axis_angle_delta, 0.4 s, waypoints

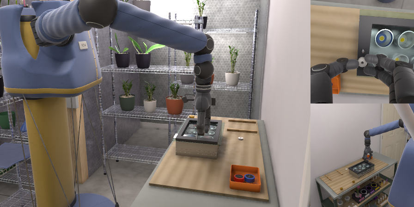R 808 -358 120, 1 0 -100, 6 100 0, 11, tips 0 -19 158, 15 14 160, -15 14 160. Base. Camera 870 -1510 551, -21 94 -26, 98 22 -1

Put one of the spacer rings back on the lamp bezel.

position: -0.2 0.1 -0.1; rotation: 0.62 0.71 0.33 0.4; gripper: 0.0; thumb: 0.0 0.5 -0.2; index: 0.0 -0.5 -0.3; middle: 0.0 -0.4 -0.2
base: 0.0 0.0 0.0
